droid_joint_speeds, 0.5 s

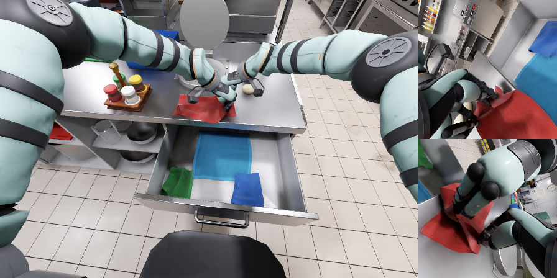R joints 111 26 -127 53 -6 37 77, 667 -5 911, 31 2 -95, 7 100 5, 0, tips 12 31 105, 16 42 105, 5 34 103. L joints 117 32 -126 74 -14 30 86, 593 -4 910, 26 1 -97, 3 100 2, 0, tips 11 -50 101, 21 -38 104, 3 -34 103. Torso joints 215. Base. Head 6 46. Camera 157 8 1326, 57 7 -82, 10 -100 -2

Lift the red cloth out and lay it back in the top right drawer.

[-0.10, 0.02, 0.03, 0.00, 0.00, -0.05, -0.06, 1.00, 0.000, 0.000, 0.000, 0.000, 0.000, 0.000, 0.000, 0.000, 0.000, -0.07, -0.13, 0.01, -0.10, 0.02, -0.05, 0.03, 1.00, 0.000, 0.000, 0.000, 0.000, 0.000, 0.000, 0.000, 0.000, 0.000, 0.000, 0.000, 0.000, 0.000, 0.00, 0.00]
